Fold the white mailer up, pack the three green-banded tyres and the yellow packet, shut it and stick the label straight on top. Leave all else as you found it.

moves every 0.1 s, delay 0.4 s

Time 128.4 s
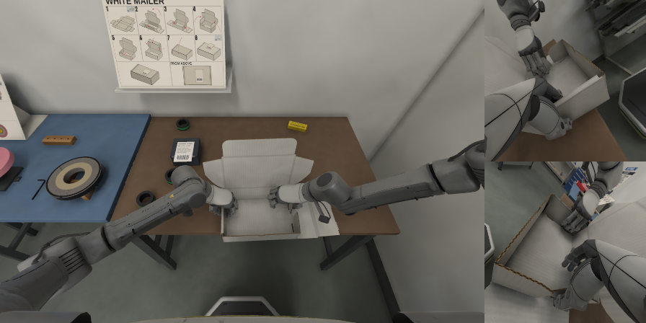C552 R540684342503598518402500519060t512512634i525589635m507588635r489590631e623576309 L482687335494600499401494490009t518457630i525433634m507431633r489427630e400628274 E500552

R458489476501535511500e494541491 L493506499t494486495m499505499r500503500
R456493475501536511500e486555491 Lt494486494m499506498r500503499
R454495474503536511500e473567492 L495506499t493486494
R449499472505536509500 Lt493485494i498515495m500506498
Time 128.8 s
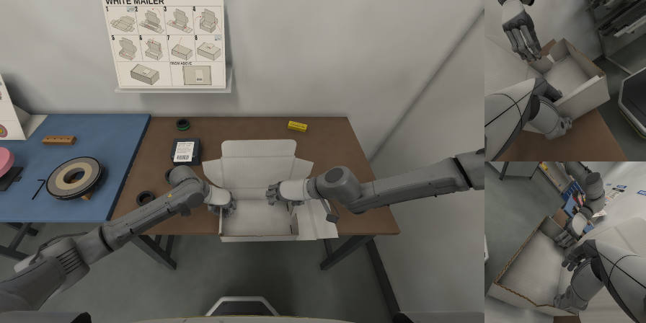C552 R534666336495597522402491519060t512513634i525589635m507589635r489589631e629567306 L480687335494600499401494490006t518456630i525434634m507432633r489430631e399627273 E500552

R444502470507535506500 Lt493485494
R442507468509533502500e415591478 Lt492485494
R443510469511531499500e404580471 Lt492485494
R444512472512528497500e403566461 Lt491485494
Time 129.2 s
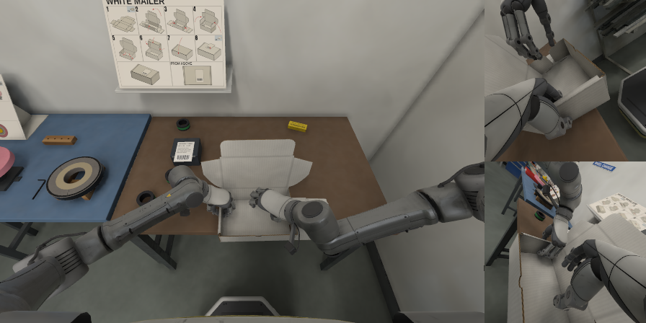C552 R516664326492596527428476565060t512513634i525589635m507589635r489589631e623588303 L480688335494600499401494490005t518456631i524436634m506433633r489432630e398627273 E500552

R452513479510523497500e418551451 Lt490485494
R470514493506514498500e452531459 Lt490485494
R489512504e483514475 Lt490485494i499514495
R499507506 Lt490485494i499514495m500505498
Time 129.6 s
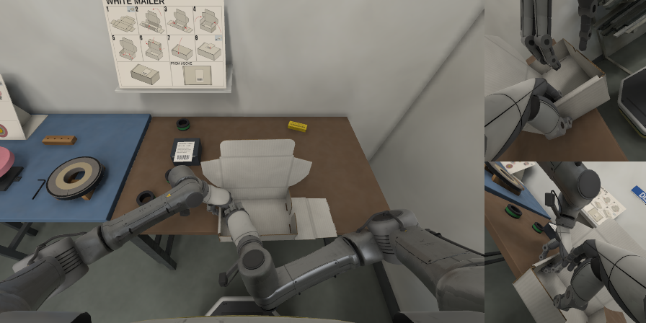C552 R494667314504592539464465586060t512513634i525589635m507589635r489589631e592623294 L480687335494600499401494490005t518456631i524436634m506434633r489432630e398627273 E500552

Lt490484494r500501500
Lt490484493i498513495
R500500499 Lt490483493
Lt490483493r500501500
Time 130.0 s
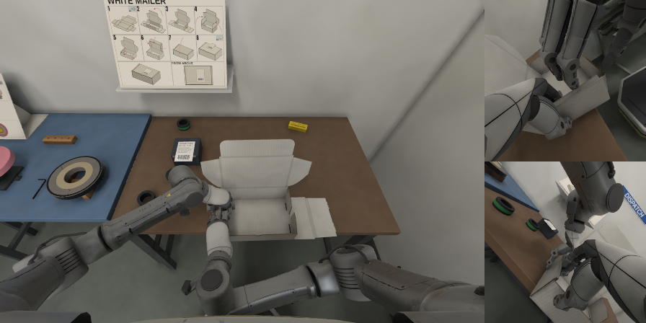C551 R485672313514589544479459589060t512513634i525589635m507589635r489589631e571638278 L480688336494600499401494490004t518457631i525437634m506435633r489433630e399627274 E500552

Lt490483493
Lt490483493
R500500499 Lt490483493r500502500
Lt490483493m500505498
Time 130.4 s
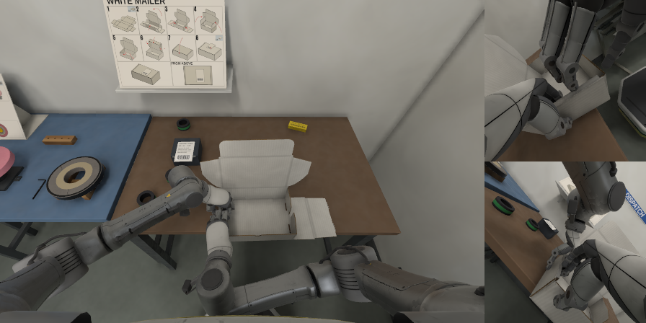C551 R484672313513589544478459589060t512513634i525589635m507589635r489589631e570638277 L480688336494600499401494490004t518457631i525437634m507435633r489434630e399627274 E500552

R500500500 Lt490483493
Lt490483493r500502499
Lt490483493
R497500499 L496505499t490483493i498512496
R492500498500501500500 L491505499t490483493
R487499498 L485505498t490483493
R484499498500501500500 L482505497499501501500t490483493
R483499498500501500500 L481505497t490483493i499513495
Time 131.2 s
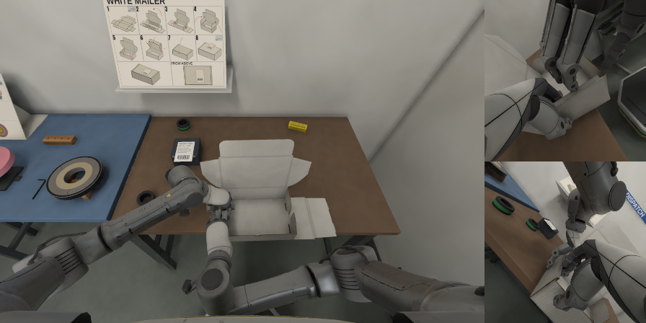C551 R484673313513589544478459589060t512513634i525589635m507589635r489589631e570638277 L480688336494600499401494490004t518457631i525437634m507436632r489435630e399627274 E500552

R483500499500501500500 L481505498500501501500t490483493
R484500499500501500500 L483505498500501501500t490483493
R487499498500501500500 L485505497t491482493i498512496
R492499498e490499502 L489505497500501501500t491482493i497511496
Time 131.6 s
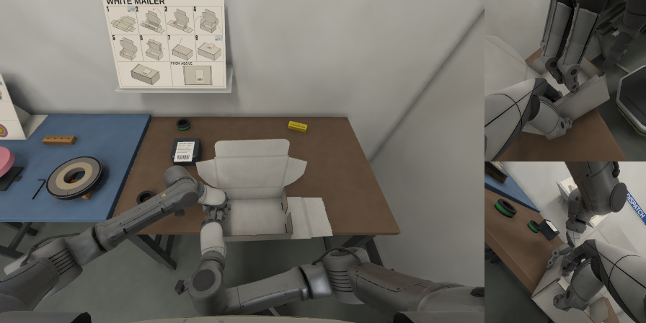C551 R479673312514589544479459589060t512513634i525589635m507589635r489589631e565639276 L475688335493600499401493491004t518457631i525437634m507436632r489434630e395626273 E500552

Lt490482493
Lt490482493i498512496m499506498
Lt490483493r500503499
Lt490483492i498513495
